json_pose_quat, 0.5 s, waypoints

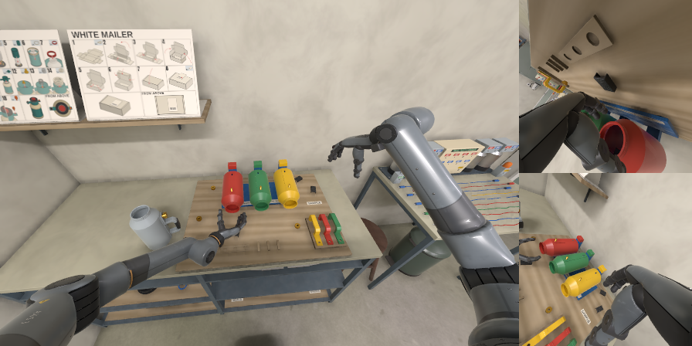R 587 -342 409, 0 1 -100, 91 41 0, 88, tips 17 -6 124, 28 99 125, 6 99 125, -17 99 122. L 633 85 104, 100 -4 8, -1 84 54, 87, tips 17 5 123, 28 -98 125, 6 -99 124, -17 -99 121. Base. Head -5 41. Camera 133 -7 794, 75 -6 -66, -9 -100 0
{"right": {"position": [0.587, -0.342, 0.409], "rotation": [0.003, -0.541, -0.841, -0.003], "gripper": 0.088, "thumb": [0.017, -0.006, 0.124], "index": [0.028, 0.099, 0.125], "middle": [0.006, 0.099, 0.125], "ring": [-0.017, 0.099, 0.122]}, "left": {"position": [0.633, 0.085, 0.104], "rotation": [0.708, 0.204, 0.646, 0.196], "gripper": 0.087, "thumb": [0.017, 0.005, 0.123], "index": [0.028, -0.098, 0.125], "middle": [0.006, -0.099, 0.124], "ring": [-0.017, -0.099, 0.121]}, "base": [0.000, 0.000, 0.000], "head": [-0.086, 0.721]}

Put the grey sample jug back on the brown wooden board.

{"right": {"position": [0.587, -0.342, 0.408], "index": [0.029, 0.099, 0.125]}, "left": {"position": [0.592, 0.084, 0.150], "rotation": [0.711, 0.204, 0.643, 0.197], "index": [0.029, -0.099, 0.125]}, "head": [-0.085, 0.721]}
